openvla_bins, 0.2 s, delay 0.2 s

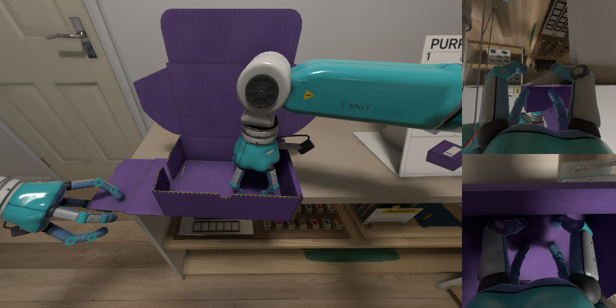R 47 63 368, 0 75 66, -75 43 -50, 52, tips 0 -33 123, 33 0 123, 0 33 123, -33 0 123. L -244 117 330, 73 36 58, -63 2 78, 53, tips 0 33 123, 33 0 123, 0 -33 123, -33 0 123. Base. Head 0 41. Camera 306, 0 -75 -66

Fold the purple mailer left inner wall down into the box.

128 128 128 128 128 128 107 128 128 128 128 128 128 128 129 128 128 128 128 130 116 117 128 128 128 107 128 128 128 128 128 128 128 128 128 128 128 128 128 128 128 128 128
